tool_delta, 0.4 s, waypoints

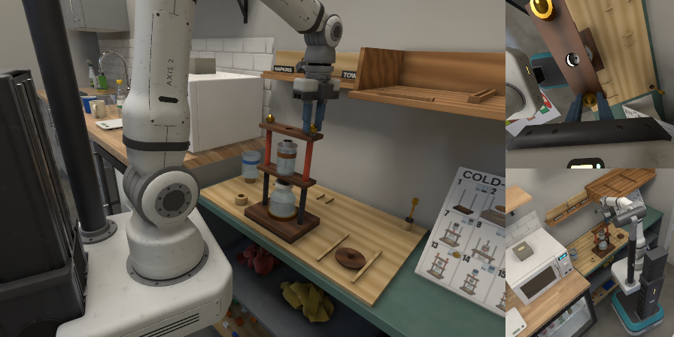R 163 175 695, 1 100 -1, 91 0 42, 26. Base. Camera 520, 1 40 92, 100 -4 0

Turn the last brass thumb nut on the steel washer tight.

R500500500501501599496 B501500501
